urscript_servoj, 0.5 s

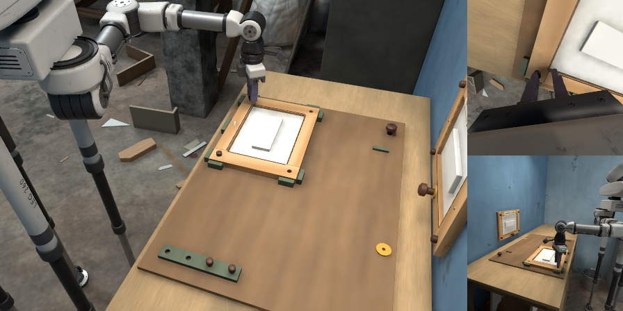R joints -96 93 91 104 87 88 -28, 601 344 903, 1 0 -100, 33 -94 1, 26. Torso joints 636. Base. Camera 652 -685 1594, -8 73 -68, 100 9 -2
servoj([-1.6765, 1.6210, 1.5842, 1.8221, 1.5257, 1.5341, -0.4844])
rq_move(194)
set_torso([0.636])
set_base([0.000, 0.000, 0.0000])

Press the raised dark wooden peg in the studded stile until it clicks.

servoj([-1.6733, 1.5995, 1.6137, 1.8194, 1.5520, 1.5121, -0.4840])
set_base([0.000, 0.000, 0.0001])
